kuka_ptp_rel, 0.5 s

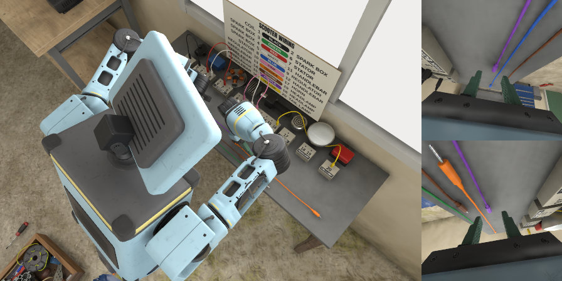R joints 109 3 -118 81 85 -101 -11, 467 -115 40, -1 -64 -77, 100 -1 0, 44. L joints 114 32 -124 100 73 -96 -19, 467 318 39, -1 65 -76, -100 -1 1, 44. Torso joints 451. Base. Camera 80 -401 1189, 23 35 -91, 70 -71 -10

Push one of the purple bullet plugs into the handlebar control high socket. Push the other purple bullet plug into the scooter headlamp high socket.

R: PTP_REL {A1 -0.16, A2 0.97, A3 -0.45, A4 1.66, A5 -0.94, A6 0.70, A7 0.63}
R: GRIP(17.6)
L: PTP_REL {A1 -0.54, A2 0.37, A3 -0.44, A4 0.09, A5 -0.88, A6 0.54, A7 -0.03}
L: GRIP(15.6)
